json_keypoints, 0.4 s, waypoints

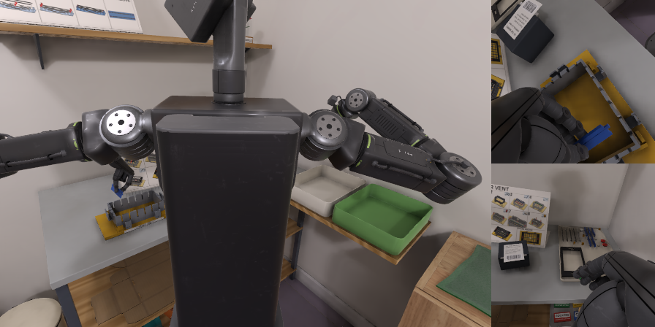R 323 -267 326, -11 51 -85, 98 18 -2, 81, tips 13 -10 103, 18 89 104, 3 90 105, -11 90 102, -24 88 86. L 322 376 135, -29 31 -91, -63 65 42, 1, tips 12 -32 105, 21 -45 106, 6 -47 105, -8 -34 53, -17 -34 48. Base. Camera -463 4 578, 91 -8 -40, -7 -100 4
{"right": {"points": [336.4, -328.5, 428.0, 273.8, -276.2, 326.6, 372.7, -258.1, 324.8], "thumb": [12.6, -10.3, 103.3], "index": [17.7, 89.0, 104.3], "middle": [3.3, 89.5, 105.3], "ring": [-10.5, 89.9, 102.2], "little": [-23.6, 87.9, 85.7]}, "left": {"points": [355.9, 339.1, 243.9, 314.8, 383.0, 139.6, 328.2, 369.4, 130.7], "thumb": [12.3, -32.0, 104.7], "index": [20.5, -44.7, 105.6], "middle": [5.5, -46.7, 105.4], "ring": [-8.1, -34.2, 52.7], "little": [-17.5, -33.6, 47.7]}, "base": [0.0, 0.0, 0.000]}

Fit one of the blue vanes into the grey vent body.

{"right": {"points": [337.5, -329.5, 427.4, 274.7, -277.1, 326.2, 373.7, -258.9, 324.2], "thumb": [12.5, -10.3, 103.3], "index": [17.8, 89.0, 104.3], "ring": [-10.6, 89.9, 102.2]}, "left": {"points": [343.2, 341.9, 220.0, 312.8, 390.2, 114.0, 324.7, 376.2, 106.1], "thumb": [13.3, -36.9, 103.4], "index": [19.9, -42.5, 104.8], "middle": [5.3, -44.8, 104.7], "ring": [-8.1, -34.2, 52.4], "little": [-17.7, -33.6, 47.3]}, "base": [0.0, -0.1, 0.000]}
